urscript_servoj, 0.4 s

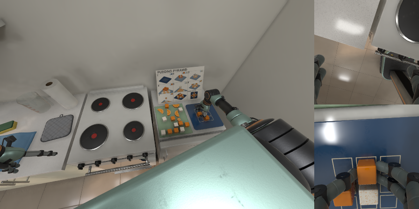R joints -2 45 76 47 -78 5, 391 -542 43, 0 0 -100, 97 -26 0, 26, tips 0 -21 145, 12 22 146, -12 22 146. L joints 4 59 107 62 -102 105, 419 457 244, 0 0 -100, 0 -100 0, 126, tips 0 75 145, 12 -74 147, -12 -74 147. Torso joints 888. Base. Head -24 54. Camera 120 -30 791, 54 -24 -81, -41 -91 0
servoj([-0.0330, 0.7940, 1.3229, 0.8152, -1.3622, 0.0813]) # right
rq_move(202) # right
set_thumb([0.000, -0.021, 0.145]) # right
set_index([0.012, 0.022, 0.146]) # right
set_middle([-0.012, 0.022, 0.146]) # right
servoj([0.0625, 1.0372, 1.8744, 1.0749, -1.7829, 1.8376]) # left
rq_move(0) # left
set_thumb([0.000, 0.075, 0.145]) # left
set_index([0.012, -0.074, 0.147]) # left
set_middle([-0.012, -0.074, 0.147]) # left
set_torso([0.888])
set_base([0.000, 0.000, 0.0000])
set_head([-0.4194, 0.9374])

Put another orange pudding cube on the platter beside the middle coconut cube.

servoj([-0.0373, 0.7933, 1.3313, 0.8137, -1.3633, 0.0878]) # right
rq_move(231) # right
set_thumb([0.000, -0.019, 0.144]) # right
set_index([0.012, 0.020, 0.146]) # right
set_middle([-0.012, 0.020, 0.146]) # right
set_base([0.000, 0.000, 0.0001])
